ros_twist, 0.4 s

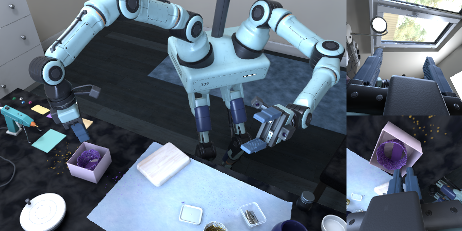R 277 -609 122, 8 17 -98, -99 -6 -9, 10. L 527 -210 247, 36 -88 31, -13 28 95, 76. Camera 920 -533 726, -71 22 -67, 30 95 0

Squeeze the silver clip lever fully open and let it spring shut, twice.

right_twist: {linear: {x: -0.001, y: -0.001, z: 0.090}, angular: {x: 0.00, y: 0.00, z: 0.00}}
right_gripper: {position: 0.039}
left_twist: {linear: {x: 0.000, y: 0.000, z: 0.000}, angular: {x: 0.00, y: 0.00, z: 0.00}}
left_gripper: {position: 0.076}
